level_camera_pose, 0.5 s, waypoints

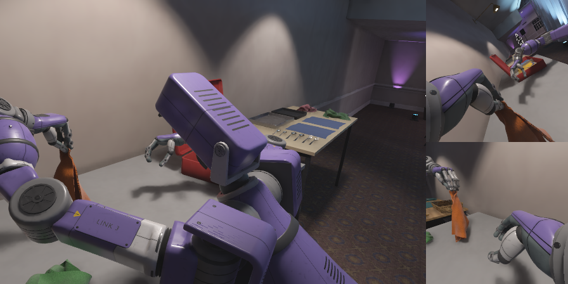R -180 438 1052, -31 76 -57, -95 -24 19, 37, tips 15 21 124, 21 72 125, 4 73 126, -12 72 122. L -394 316 815, 17 89 43, -33 46 -82, 0, tips 15 -38 124, 22 -51 126, 5 -49 125, -13 -47 122. Base. Camera 604, 3 31 95, 100 -9 0
R455609513469576443405476519037t500500500i500500500m500500500r500500500 L402579454517589543467546418000t500500500i500500500m500500500r500500500 B500500500

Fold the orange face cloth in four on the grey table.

R456611512456563436412483543037r500499500 L408568458521584550467554422000t507455472i496528484m500514492r500499500
